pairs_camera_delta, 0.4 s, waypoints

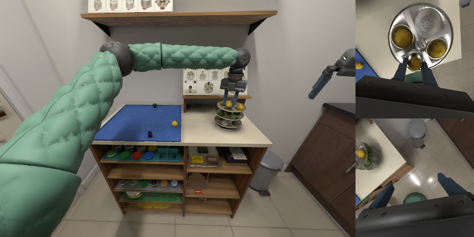R 466 -60 337, 17 67 72, 88 23 -42, 110. L 271 -80 624, 0 87 49, 82 28 -51, 34. Base. Camera 398, -1 -87 -49

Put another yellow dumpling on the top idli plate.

R: position x=-1 y=+0 z=+0 rotation rx=+0.0 ry=+0.0 rz=-0.1 | L: position x=+1 y=+13 z=+8 rotation rx=+0.4 ry=+0.4 rz=+0.0 grip=-1 | base forward=+0 left=+0 turn_left=+0.0
